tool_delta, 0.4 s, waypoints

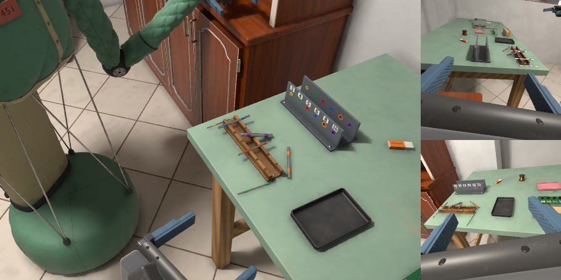R 9 483 237, 72 19 67, 69 -7 -72, 110. L 90 573 1100, 41 7 -91, -91 12 -40, 110. Camera 1526, 0 74 67, 100 0 0

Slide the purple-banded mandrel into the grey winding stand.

R508437631494472507500 L500499499500500500500
